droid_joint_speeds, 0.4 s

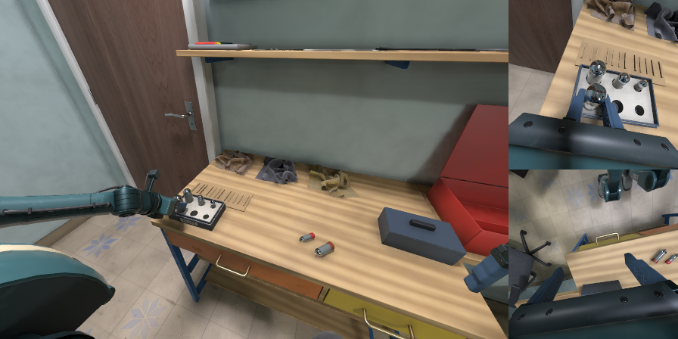R joints 98 75 -86 122 98 -99 48, 362 -316 997, 0 0 -100, 0 100 0, 110. L joints 44 91 -75 113 34 -27 -121, 456 446 842, 71 1 -71, 0 -100 -1, 29. Torso joints 365. Base. Head 20 34. Camera 112 31 1311, 77 28 -57, 34 -94 0

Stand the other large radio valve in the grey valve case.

[0.00, 0.00, 0.00, 0.00, 0.00, 0.00, 0.00, 0.00, -0.02, -0.03, -0.02, -0.03, -0.07, 0.02, 0.05, 0.79, 0.000, 0.000, 0.000, 0.000, 0.00, 0.00]
